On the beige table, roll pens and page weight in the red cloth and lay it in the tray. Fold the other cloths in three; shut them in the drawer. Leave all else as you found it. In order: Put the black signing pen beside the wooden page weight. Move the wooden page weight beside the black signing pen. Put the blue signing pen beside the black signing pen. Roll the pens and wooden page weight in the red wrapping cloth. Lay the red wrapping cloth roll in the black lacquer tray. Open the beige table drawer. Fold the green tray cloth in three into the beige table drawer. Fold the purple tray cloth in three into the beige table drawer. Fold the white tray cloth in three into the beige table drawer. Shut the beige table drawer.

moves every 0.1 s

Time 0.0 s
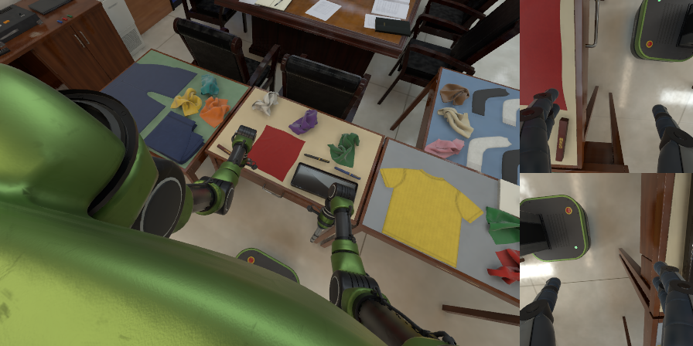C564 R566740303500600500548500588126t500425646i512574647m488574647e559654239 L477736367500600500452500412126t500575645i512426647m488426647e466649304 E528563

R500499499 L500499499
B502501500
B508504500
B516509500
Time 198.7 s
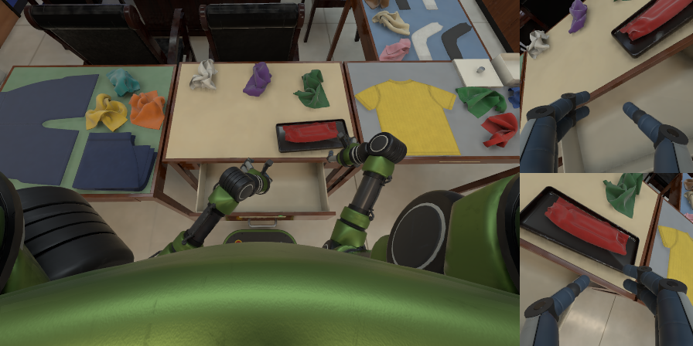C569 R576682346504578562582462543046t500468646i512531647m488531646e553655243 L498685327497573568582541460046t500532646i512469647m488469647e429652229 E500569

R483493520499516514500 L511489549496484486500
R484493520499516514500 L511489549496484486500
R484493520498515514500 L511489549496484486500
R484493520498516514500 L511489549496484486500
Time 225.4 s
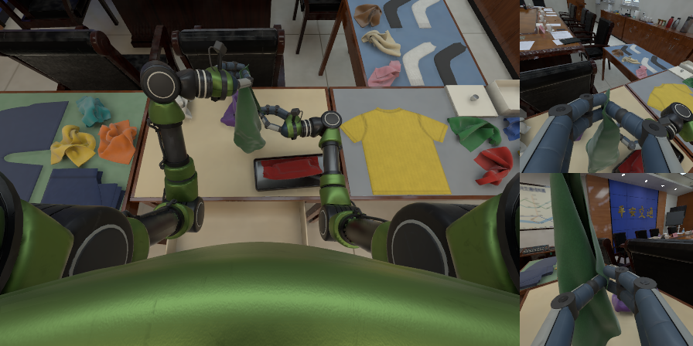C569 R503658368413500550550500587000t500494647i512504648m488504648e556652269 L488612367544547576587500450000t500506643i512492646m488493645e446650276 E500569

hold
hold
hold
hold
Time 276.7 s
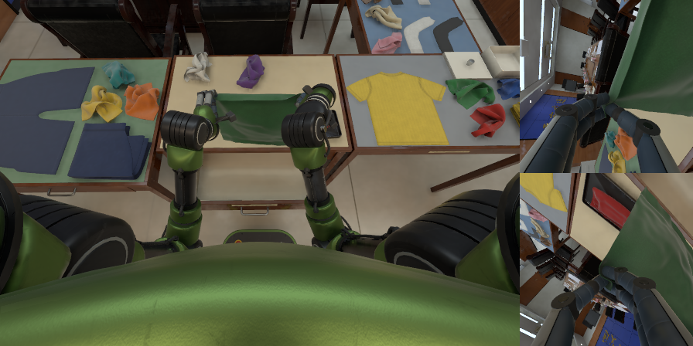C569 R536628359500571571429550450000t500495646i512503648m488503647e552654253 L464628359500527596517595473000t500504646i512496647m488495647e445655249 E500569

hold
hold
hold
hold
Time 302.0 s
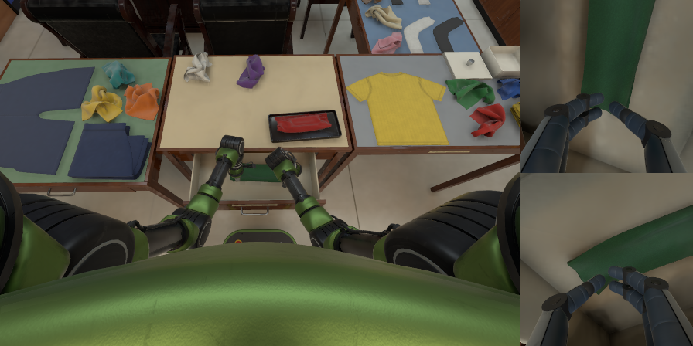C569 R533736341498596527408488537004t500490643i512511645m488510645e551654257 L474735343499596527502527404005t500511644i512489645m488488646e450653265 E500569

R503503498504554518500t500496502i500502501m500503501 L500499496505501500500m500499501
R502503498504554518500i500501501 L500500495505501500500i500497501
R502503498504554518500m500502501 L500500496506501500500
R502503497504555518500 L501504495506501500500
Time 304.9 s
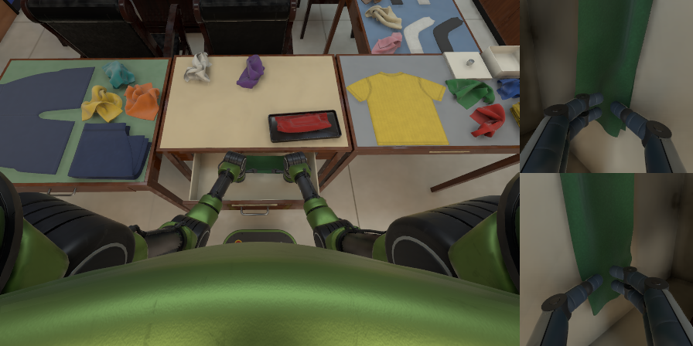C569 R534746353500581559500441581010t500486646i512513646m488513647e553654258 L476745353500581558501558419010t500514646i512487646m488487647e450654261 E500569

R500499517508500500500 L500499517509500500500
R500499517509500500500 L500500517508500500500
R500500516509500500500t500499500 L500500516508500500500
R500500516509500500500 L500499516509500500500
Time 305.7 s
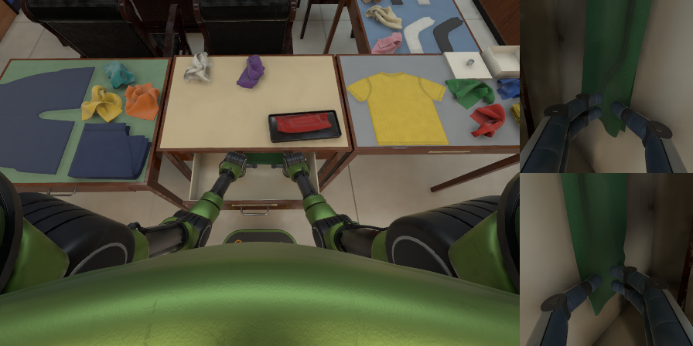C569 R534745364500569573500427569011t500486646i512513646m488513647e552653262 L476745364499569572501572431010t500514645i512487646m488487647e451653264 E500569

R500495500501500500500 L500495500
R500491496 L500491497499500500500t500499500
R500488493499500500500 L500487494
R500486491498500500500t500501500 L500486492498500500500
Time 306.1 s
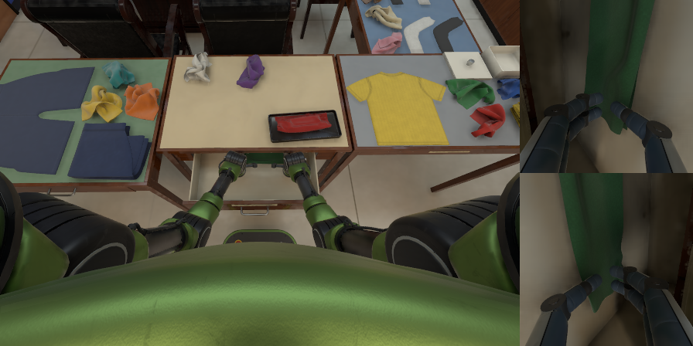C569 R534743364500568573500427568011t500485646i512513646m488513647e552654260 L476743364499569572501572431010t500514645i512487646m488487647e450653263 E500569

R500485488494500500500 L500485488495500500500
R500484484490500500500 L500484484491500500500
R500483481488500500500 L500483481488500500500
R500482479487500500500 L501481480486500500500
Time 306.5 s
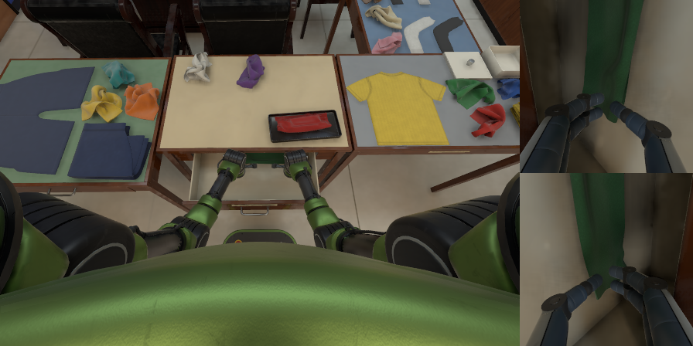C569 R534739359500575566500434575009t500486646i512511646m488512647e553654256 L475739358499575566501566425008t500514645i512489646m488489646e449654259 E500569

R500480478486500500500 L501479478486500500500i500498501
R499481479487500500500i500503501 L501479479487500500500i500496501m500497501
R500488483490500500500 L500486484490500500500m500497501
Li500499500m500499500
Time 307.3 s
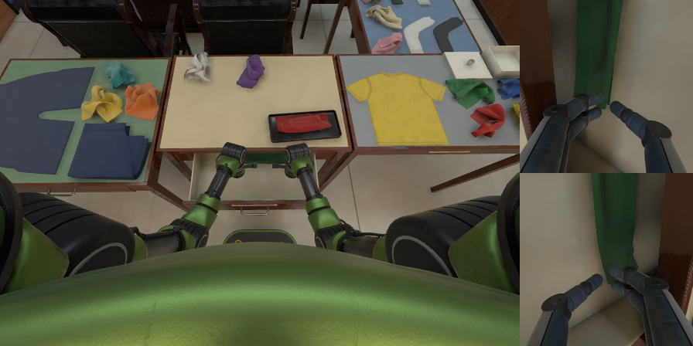C569 R534733351500584554500446584010t500486646i512513647m488513647e553654255 L476733351499585553500553415010t500514645i512486647m488487646e448654258 E500569

R499485496501502501500t500492500i500508500m500508500 L500485496501498499500t500509500i500492500m500492500
R499470494502504503500t500483500i500516500m500516500 L499470494503496497500t500517500i500484500m500483500
R498458493503506504500t500483500i500516500m500517500 L499458492504494496500t500517500i500484500m500484500
R499455492504506505500 L499455491504494495500m500489500
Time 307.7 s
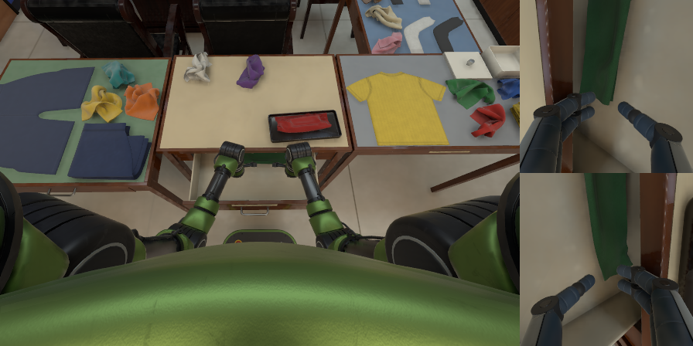C569 R534726350500584555504445584036t500472646i512526647m488526647e554655251 L475726350500584555505555416037t500528646i512474647m488474647e447654253 E500569

R498455493504506505500 L499455493504493495500
R498457495504507505500m500502500 L499458496504493495500t500501500
R497461499504510507500 L498462499504490493500
R496465502504514510500 L497466502504486490500
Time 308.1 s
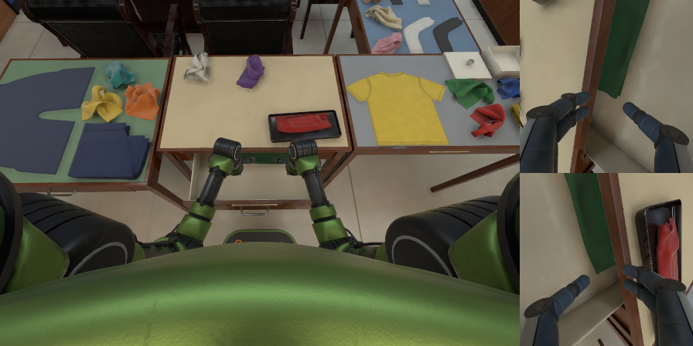C569 R533712349499581559515442580046t500468646i512531647m488531647e555655246 L475712349500581558515558420046t500532645i512469647m488469647e445655249 E500569

R496469505504516513500 L497469505504484487500
R495472507504517514500 L497472507504483486500
R495473508504517514500 L497473509504482486500
R495474509504518514500 L497474510504482486500
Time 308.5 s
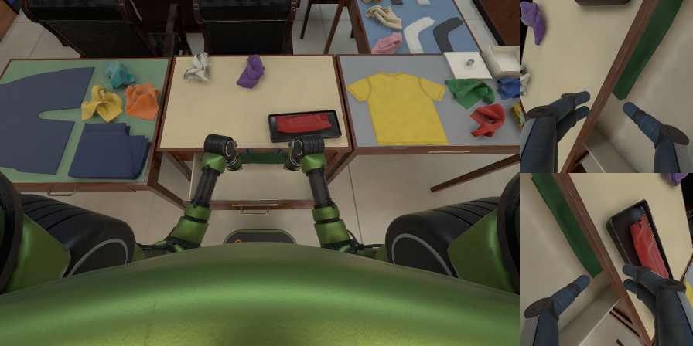C569 R532702351499578562538443573046t500468646i512531647m488531647e556655245 L474702351500579562538557427046t500532645i512469647m488469647e444655246 E500569

R495474510503518515500 L497474510504482486500
R495474510503517515500 L497474510504483486500
R495474511504517515500 L497475510504483486500
R495476511504517514500 L497475511504483486500
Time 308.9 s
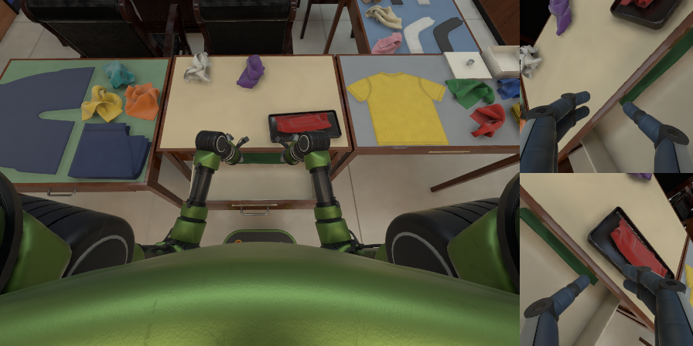C569 R530693355499576565560448561046t500468646i512531647m488531647e556655245 L473694355500576565561552440046t500532645i512469647m488469647e444655246 E500569

R495478513503517515500 L497478513503483485500
R495480514502517515500 L497480515502483485500
R495481517501517515500 L497482517501483485500
R495483518500517515500 L498483519501483485500
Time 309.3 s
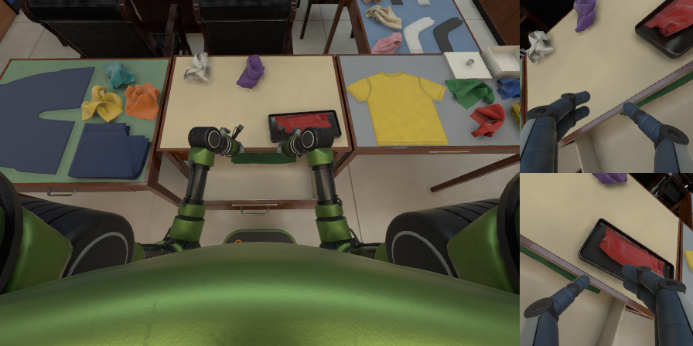C569 R529687360500574567579459546046t500468646i512531647m488531647e555655246 L472687360499575567579541454046t500532645i512469647m488469647e445655247 E500569

R495483519500517515500 L498483520500483485500
R495484519500517516500 L498484519500483485500
R495484519500517516500 L498484519500483484500
R495484519501517516500 L498484519501483484500
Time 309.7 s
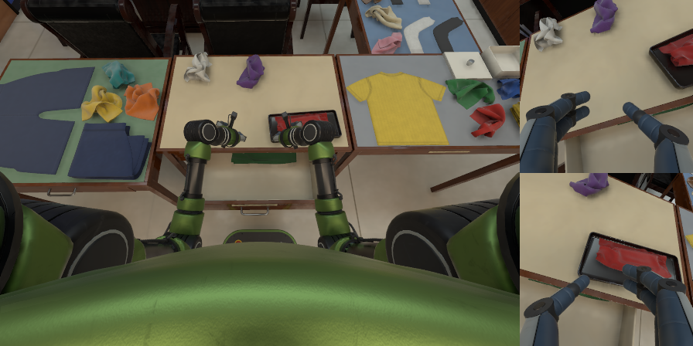C569 R527681366500574567592474529046t500468646i512531647m488531647e555655250 L472682366499575566592526471046t500532645i512469647m488469647e445655251 E500569

R495484519501517515500 L498484519501483485500
R494484519501516515500 L498484519501483485500
R495484519500516515500 L498484519501483485500
R495485518500516515500 L498485518501484485500
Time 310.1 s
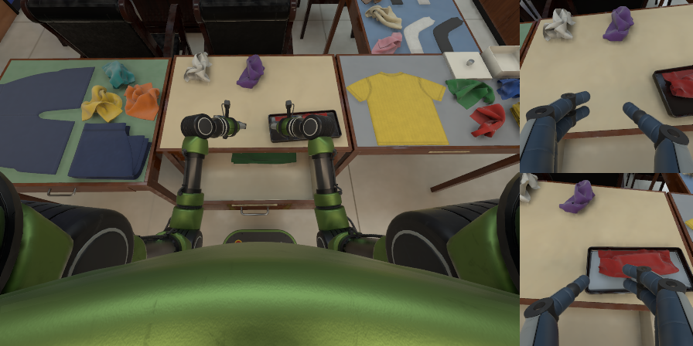C569 R525677373500574567599491511046t500468646i512531647m488531647e554654254 L471677373499575566599509490046t500532645i512469647m488469647e445654254 E500569

R496489513500512511500 L498489513501488489500
hold
hold
hold
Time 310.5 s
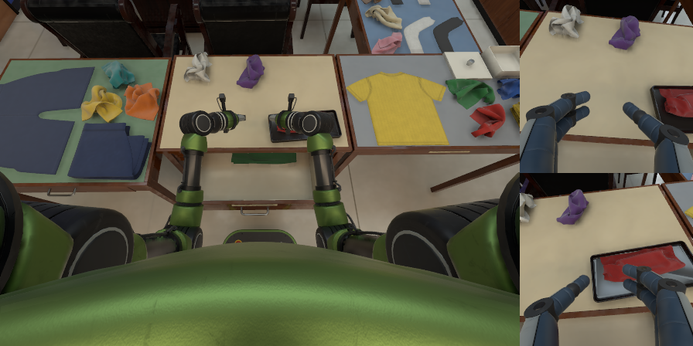C569 R524674376500574567600500500046t500468646i512531647m488531647e554654256 L471674376500574567600500501046t500532645i512469647m488469647e446654255 E500569

hold
hold
B506501500
B515503500
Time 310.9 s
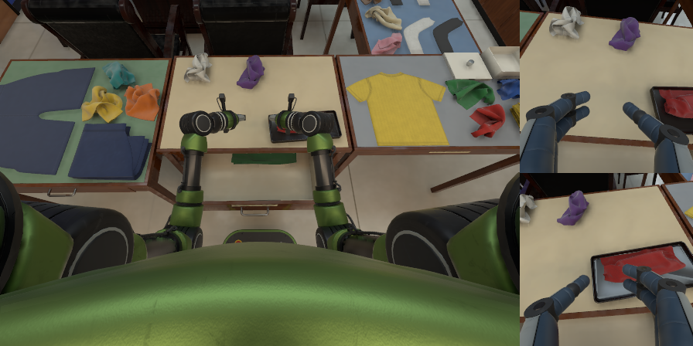C569 R524674377500574567600500500046t500468646i512531647m488531647e554654257 L470674377500574567600500501046t500532645i512469647m488469647e445654256 E500569

B526505500
B536508500
L499502503499500500500 B545509500
B551510500
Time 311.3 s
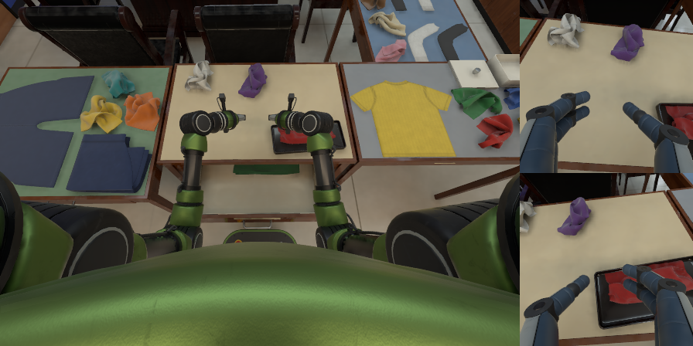C569 R524674377500574567600500500046t500468646i512531647m488531647e554654254 L471674377500574567600500501046t500532645i512469647m488469647e446654253 E500569

B554511501
B555512501
B554511500
B550510500
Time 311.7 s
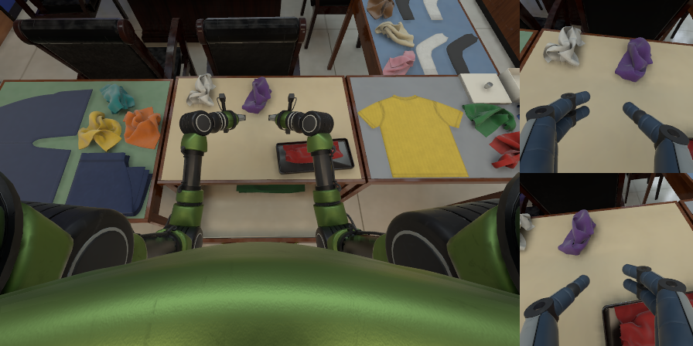C569 R524674376500574567600500500046t500468646i512531647m488531647e555654253 L471674376500575567600500501046t500532645i512469647m488469647e446654252 E500569

B545509500
B538508500
R501498497 B529506500
B518504500
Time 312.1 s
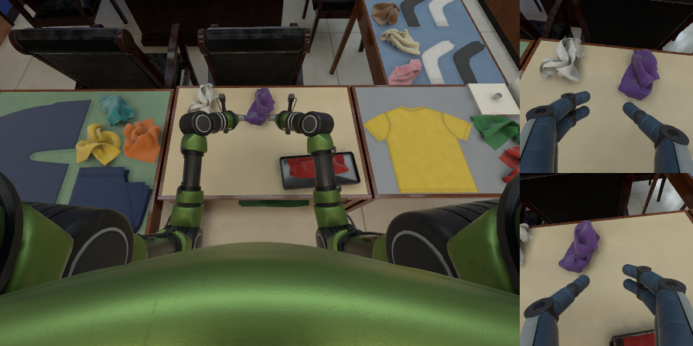C569 R524674375500574567600500500046t500468646i512531647m488531647e554654253 L471674375500575566600500501046t500532645i512469647m488469647e446654253 E500569

hold
hold
hold
hold
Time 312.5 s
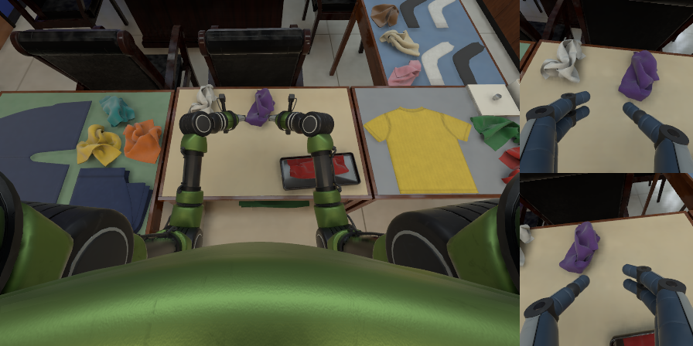C569 R524673376500574567600500500046t500468646i512531647m488531647e554654256 L470674376499574567600500501046t500532645i512469647m488469647e445654256 E500569

hold
hold
hold
hold
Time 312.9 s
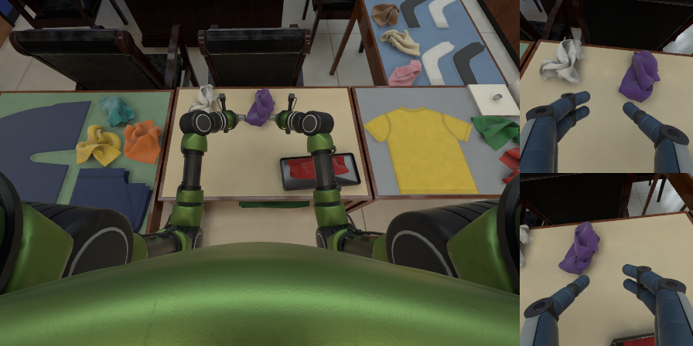C569 R524674376500574567600500500046t500468646i512531647m488531647e554654255 L471674376500575566600500501046t500532645i512469647m488469647e446654255 E500569

hold
hold
hold
hold
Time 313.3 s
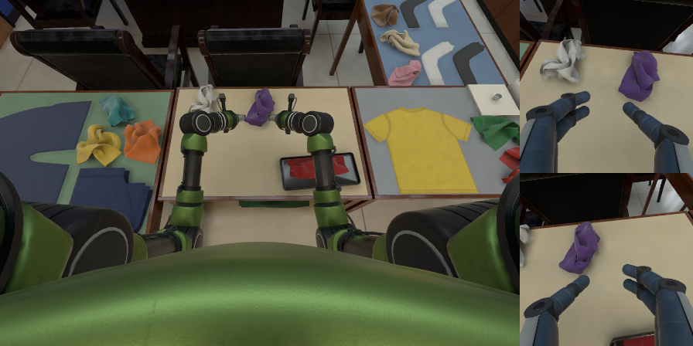C569 R524674376500574567600500500046t500468646i512531647m488531647e554654256 L471674376499575567600500501046t500532645i512469647m488469647e446654256 E500569

R500507506505487491500t500505500i500495500m500495500
R500514513510474482500t500511500i500494500m500489500
R500519518513463475500t500506500i500494500m500494500
R500521521515460473500t500506500i500494500m500494500
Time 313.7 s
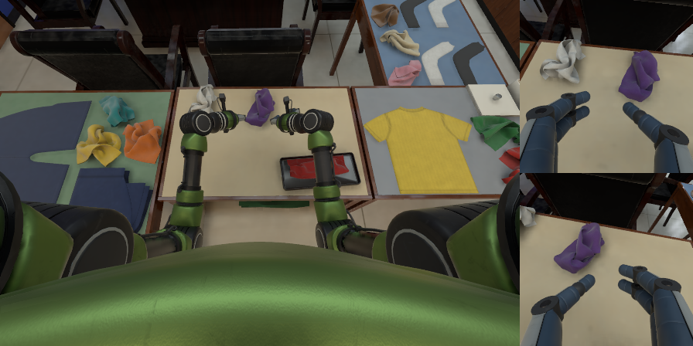C569 R524678381494567574594480527032t500475646i512525647m488523647e554654259 L471674376499575567600500501046t500532645i512469647m488469647e446654256 E500569

R500521522515459472500t500501500i500499500m500499500
R501521522515458472500t500505499i500497499m500496499
R500521521515458472500t500502500i500497500m500498500
R500521521515458471500t500505499i500496499m500496499
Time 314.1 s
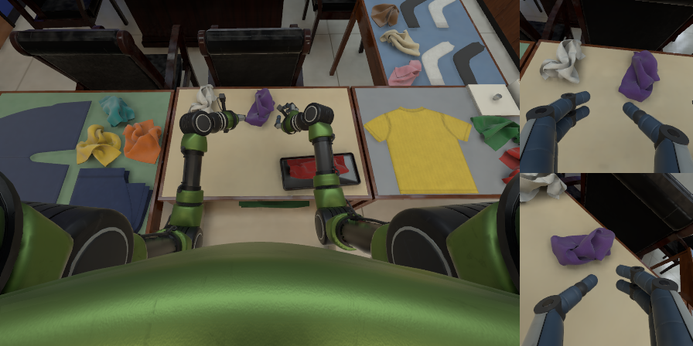C569 R524685388478558578561446558025t500479645i512521647m488520647e554652268 L471674376499575567600500501046t500532645i512469647m488469647e446654255 E500569

R501521522515458471500t500499500i500498500m500499500
R501520522515459471500t500499500
R501520522514459471500
R500520522514459471500
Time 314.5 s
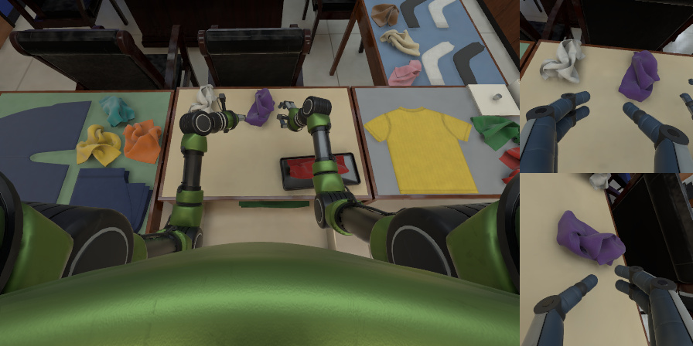C569 R524693396460555573510423563024t500479645i512520646m488519646e553649278 L471674376499575567600500501046t500532645i512469647m488469647e445654255 E500569

R499520522515458471500
R499521520514460473500
R497521517510471480500
R496522513
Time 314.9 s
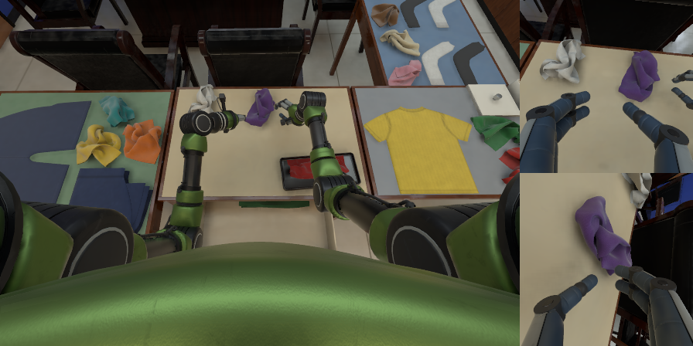C569 R523700402448558562465419547024t500479645i512520646m488519646e552645289 L471674376499575567600500501046t500532645i512469647m488469647e446654255 E500569

R495522510
R495522508
R497515506
R498508502
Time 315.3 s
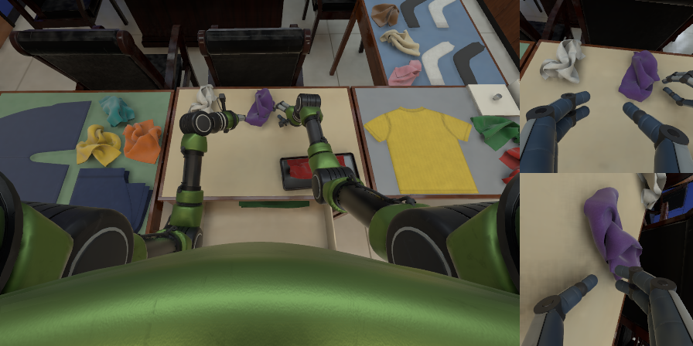C569 R522707405448559562462419545024t500479645i512520646m488519646e551642294 L471674376499575567600500501046t500532645i512469647m488469647e446654255 E500569

hold
hold
hold
R496501503
R493502508
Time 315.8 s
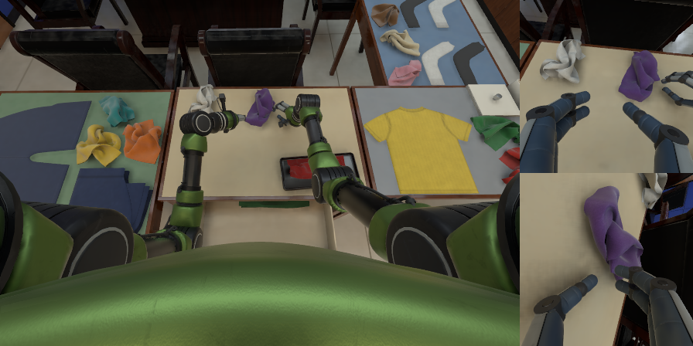C569 R521707406448559562462419545024t500479645i512520646m488519646e551641295 L471674376499575567600500501046t500532645i512469647m488469647e445654255 E500569

R490501511
R490501511
R490499511
R491499510
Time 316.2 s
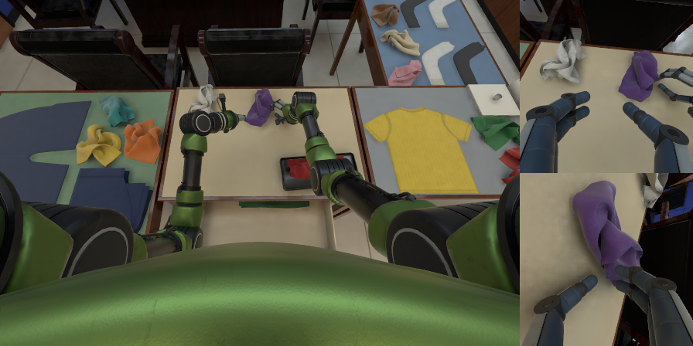C569 R518708409448559562462419545024t500479645i512520646m488519646e550638299 L471674376499575567600500501046t500532645i512469647m488469647e446654255 E500569

R491499510
R491499509
R493499507
hold
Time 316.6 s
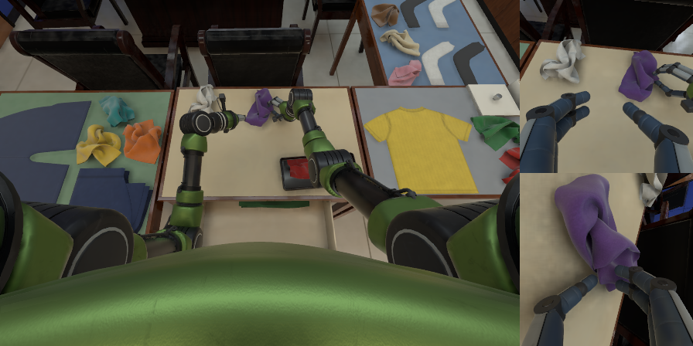C569 R515708413448559562462419545024t500479645i512520646m488519646e548635304 L471674376499575567600500501046t500532645i512469647m488469647e446654255 E500569

R499499500
Rt500504500i500496500m500496500
Ri500495500
Rt500505500m500495500
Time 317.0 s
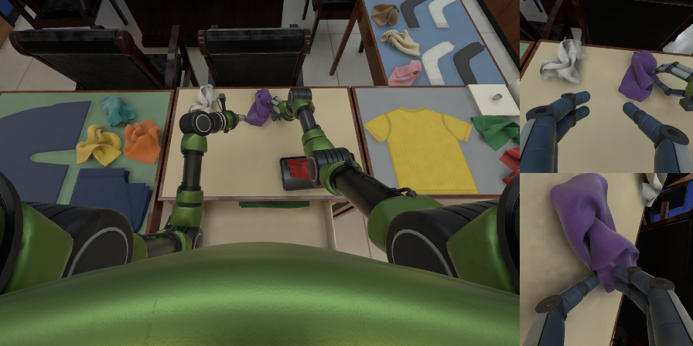C569 R515708413448559562462419545019t500482645i512517646m488517646e548634305 L471674376499575567600500501046t500532645i512469647m488469647e446654255 E500569

Rt500505500i500495500m500495500
Rt500505500i500495500m500495500
Rt500505500i500495500m500495500
Rt500505500i500495500m500495500
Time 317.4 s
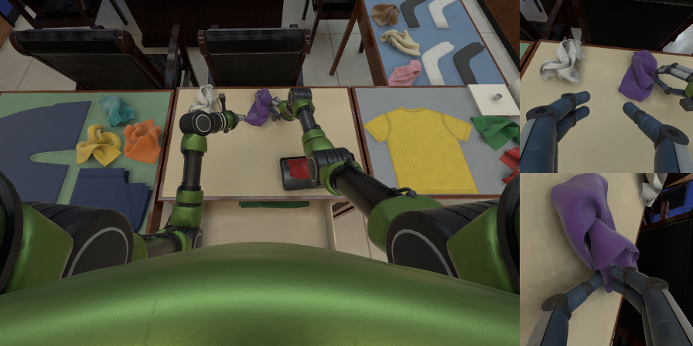C569 R515708413448559562462419545007t500487645i512512647m488511647e548634305 L471674376500575567600500501046t500532645i512469647m488469647e446654255 E500569

Rt500505500i500495500m500495500
Rt500505500i500495500m500495500
Rt500505500i500495500m500495500
Rt500506500i500494500m500494500
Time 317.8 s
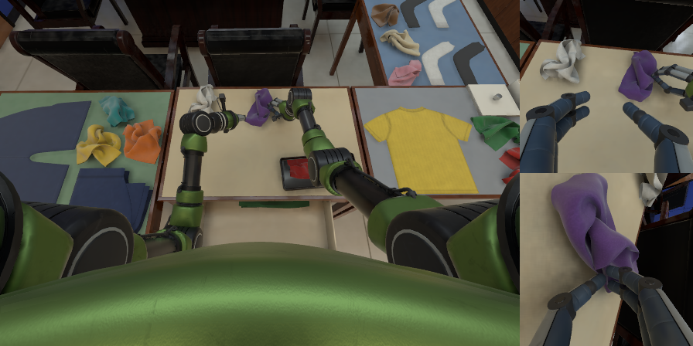C569 R515708413448559562462419545000t500491647i512508648m488508648e548634305 L471674376500575567600500501046t500532645i512469647m488469647e446654255 E500569

Rt500502499i500493499m500493499
Rt500505498i500496498m500496498
Rt500511495i500492496m500491496
Rt500516493i500489495m500488495
Rt500518492i500487494m500486494
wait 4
R500493499 L497498494503504500500
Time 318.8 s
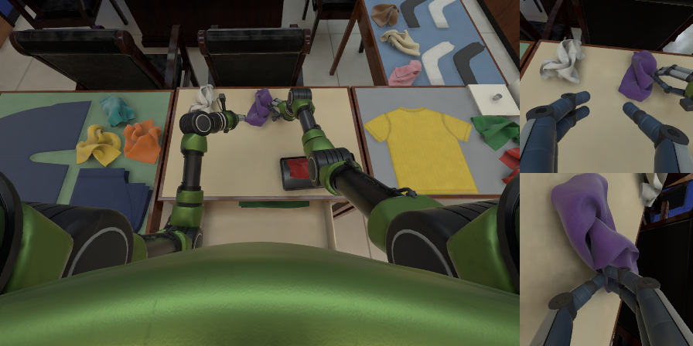C569 R515708413448559562462419545000t500491647i512506647m488507648e548634305 L471674376500575567600500501046t500532645i512469647m488469647e446654255 E500569

R501487499 L493496489506507499500
R501483498 L489495485509510499500
R501479497500501501500 L488494483510511499500
R499470494499503504500 L488494483511512499500
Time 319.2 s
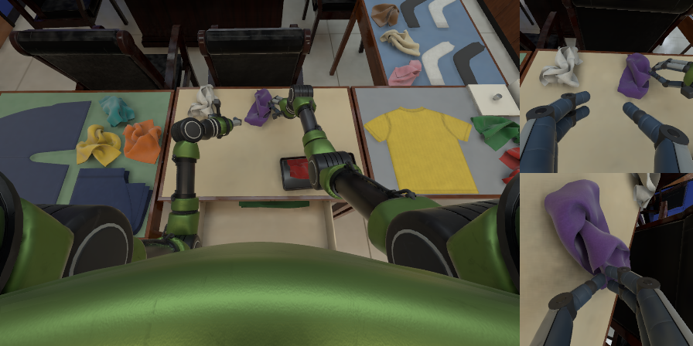C569 R515702413448559562463419546000t500491647i512506647m488507648e548636303 L468672372508568573599499490046t500532645i512469647m488469647e445655249 E500569

R497459492497506507500 L489495484510512498500
R495451489495509510500 L490495484510512498500
R494447488495510512500 L490495485510511498500t500499500i500501500m500501500
R494448487494510512500 L492496485510512498500
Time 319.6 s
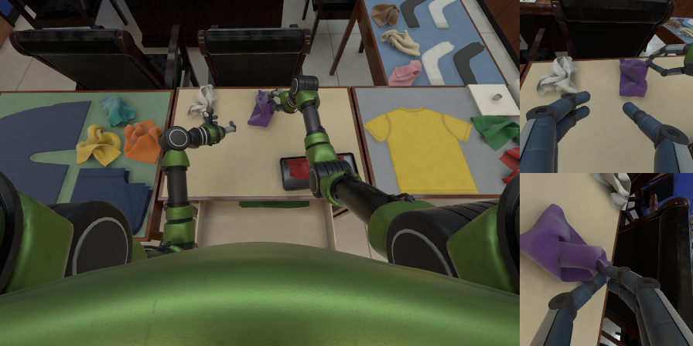C569 R514687410448556564476418553000t500491647i512506647m488507648e549639298 L464671367520559578597499476045t500532645i512469647m488469647e445655243 E500569

R495448487495510512500 L493496485510512496500
R495449486494511513500 L495497486510513495500
R495451485493511513500 L496497486511513494500
R495452483492511514500 L496497487511513494500
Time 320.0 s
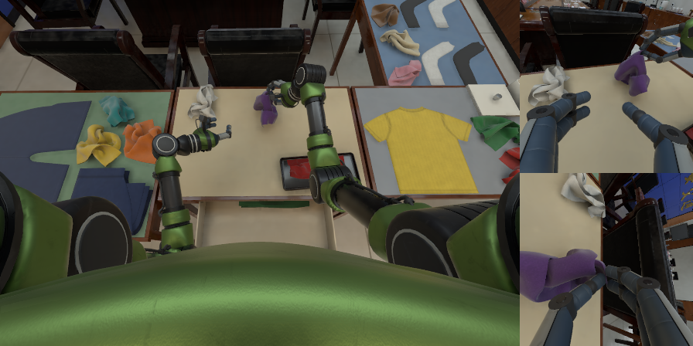C569 R512670406449554567495420560000t500491647i512506647m488507648e550642295 L463670363534548581592498462044t500531645i512470647m488470647e446654241 E500569

R495453482492511514500 L496497487511512494500
R496454482493512514500 L496497487510512494500
R496454482493512514500 L497497486510513494500
R496454482492511514500 L497497487510513494500
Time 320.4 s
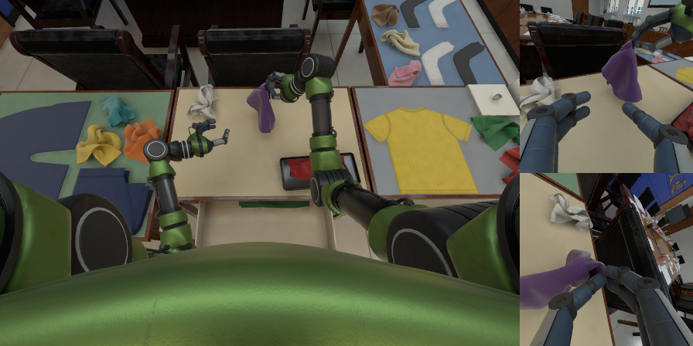C569 R511655400450552569516427566000t500491647i512506647m488507648e550643292 L462669358549536580586497449044t500531645i512470647m488470647e447654241 E500569

R496454482492511514500 L497497487511513494500
R496456482492511514500 L497498487510513494500
R496457482493512514500 L497498487510513494500
R496460481493511514500 L497497487510513494500
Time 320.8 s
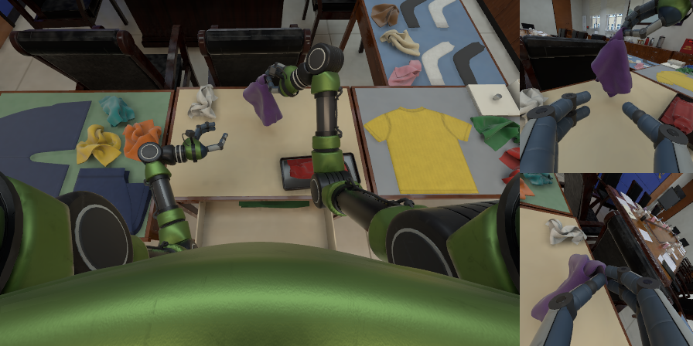C569 R509641394452550572536437569000t500491647i512506647m488507648e551643292 L461668354562522575577498436044t500531645i512470647m488470647e446655243 E500569

R496463480493511514500 L497497488510512494500
R497467478493510514500 L498497491507508496500
R497469477493510515500 L499499495504505498500
R498470477493510515500
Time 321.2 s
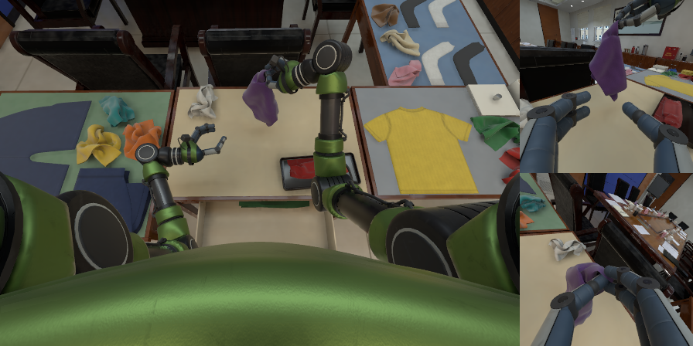C569 R508630388453549573553450568000t500495646i512505647m488501646e551644290 L461667352570514570571500430044t500531645i512470647m488470647e445655246 E500569

R498470477493510515500 L500499499
R498470477493510514500
R498470477493510514500
R498471477493510514500
